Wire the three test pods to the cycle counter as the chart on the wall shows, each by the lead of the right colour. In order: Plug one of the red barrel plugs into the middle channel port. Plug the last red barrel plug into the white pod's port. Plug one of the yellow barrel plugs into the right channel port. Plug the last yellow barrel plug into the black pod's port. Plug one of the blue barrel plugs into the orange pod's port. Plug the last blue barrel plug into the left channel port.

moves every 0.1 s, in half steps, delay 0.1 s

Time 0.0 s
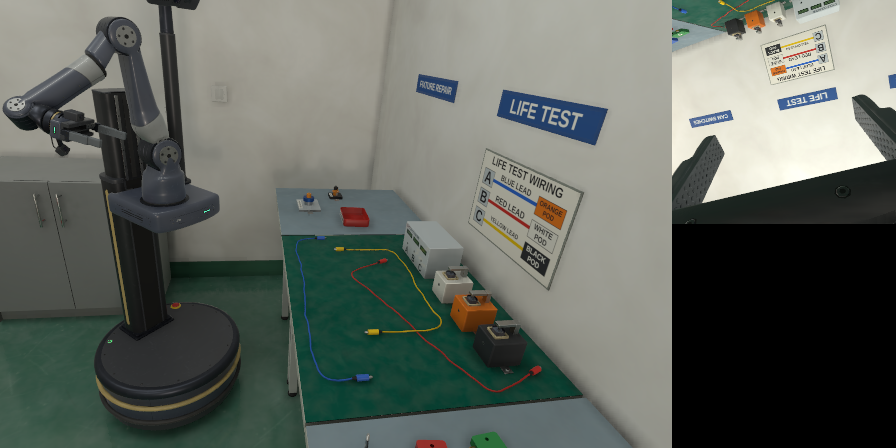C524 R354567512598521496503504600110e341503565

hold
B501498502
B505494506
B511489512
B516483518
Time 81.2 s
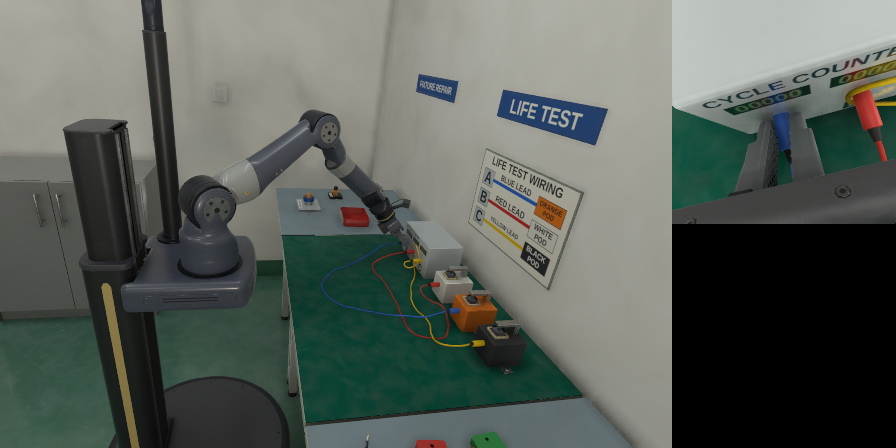C524 R575656568561578511517500401013e491551524

R492498498
hold
hold
R498496497
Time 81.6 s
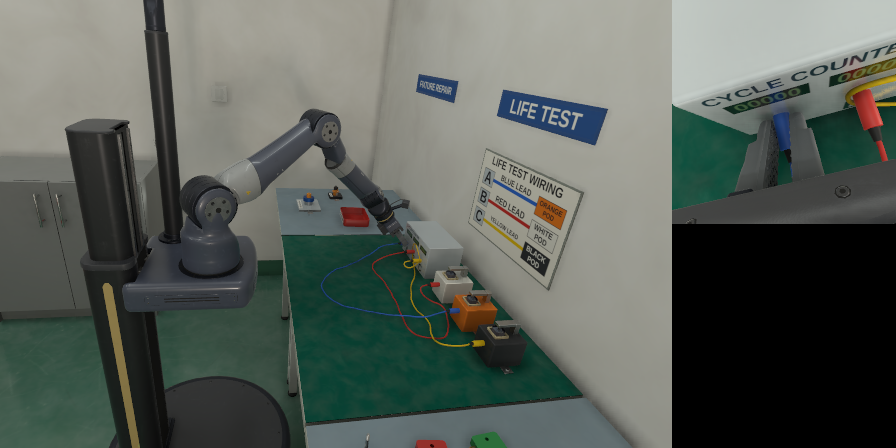C524 R575656568563577511517500401013e491550525

hold
hold
hold
R496496498500500500513
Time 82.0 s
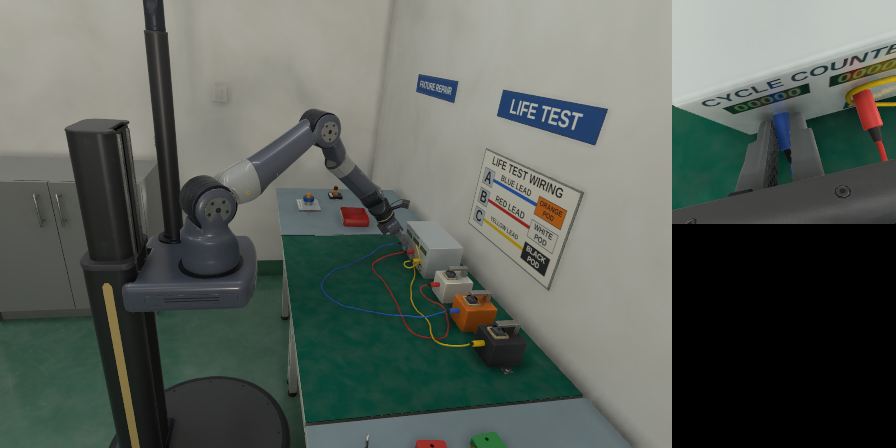C524 R575656568563577511517500402013e491550524

hold
hold
hold
hold
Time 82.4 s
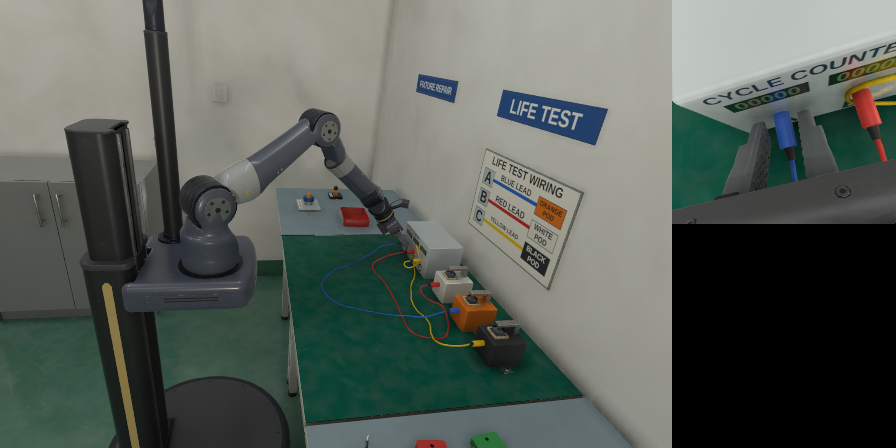C524 R574656568563577511517500402026e490550524

hold
R499498498
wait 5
R501498497
hold
hold
R498496497
hold
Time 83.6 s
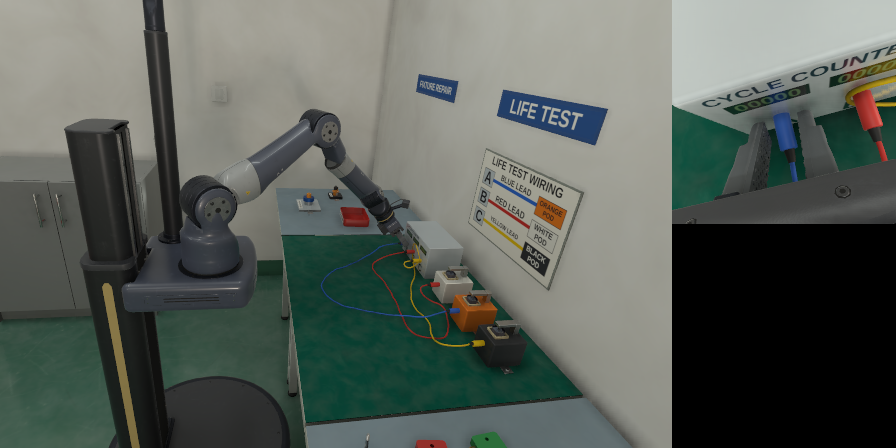C524 R575656568563577511517500402026e491550524

R495494496500500500540
R486488497500500500540
R473474496500500500539
R460456493
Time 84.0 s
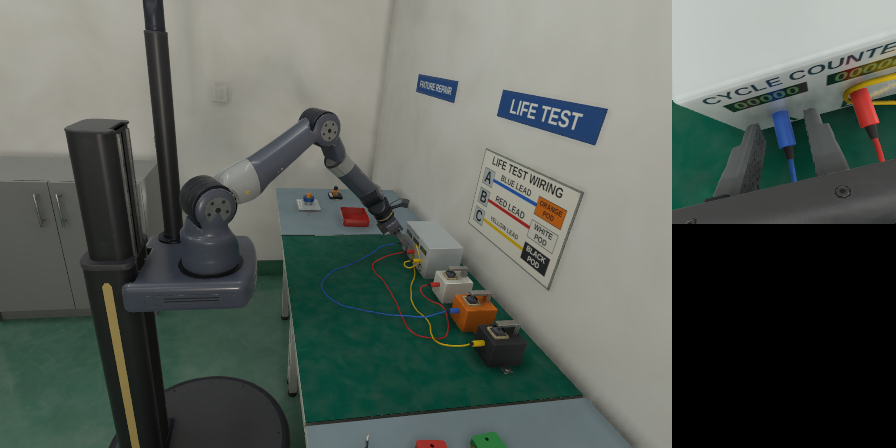C524 R574655568562577511517500402040e490549524

R447442491
R435436487
R431438485
R432444487
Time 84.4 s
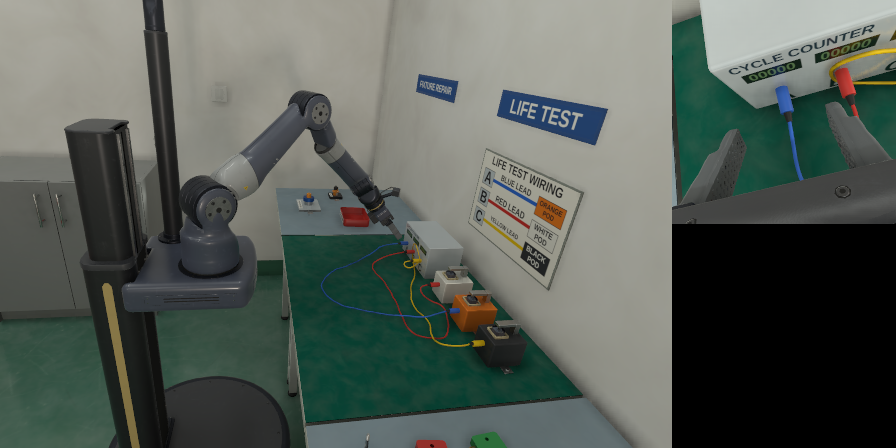C524 R563644566563577511517500402070e482536522

R440454489
R456468490
R474480493
R490490495
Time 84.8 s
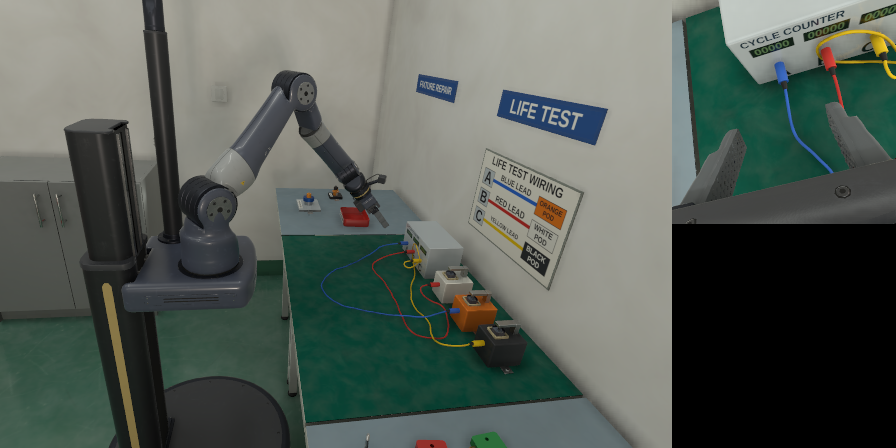C524 R551634564563577511517500402070e472526518

hold
hold
hold
hold
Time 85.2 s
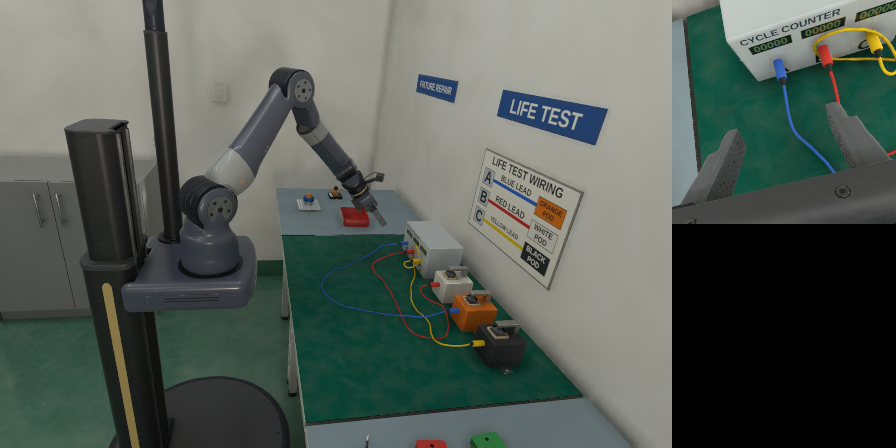C524 R549633564562577511517500402070e471525517

hold
hold
hold
hold
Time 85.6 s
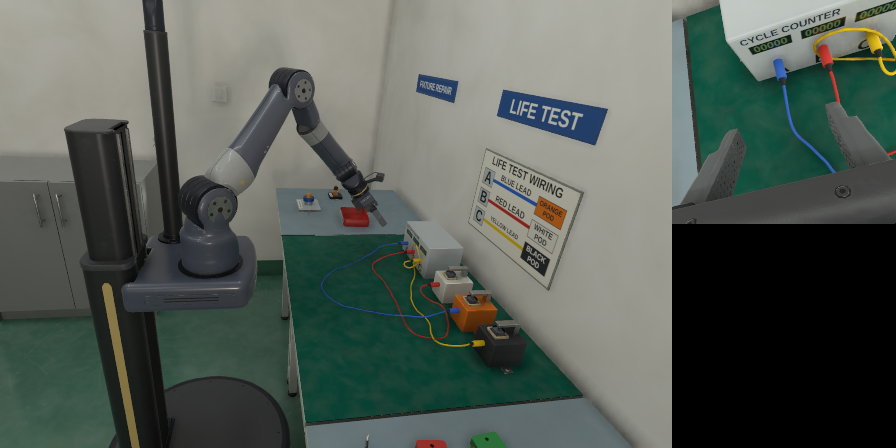C524 R549633564562577511517500402070e471525517

hold
hold
hold
hold
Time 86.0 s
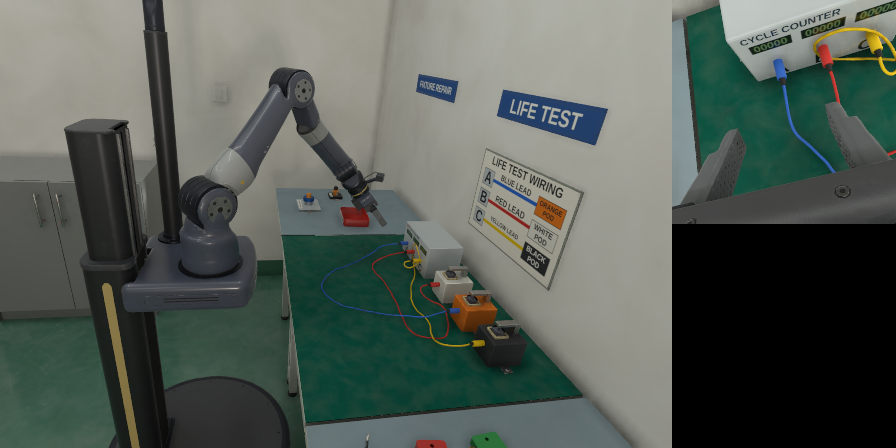C524 R549633564562577511517500402070e471525517

done
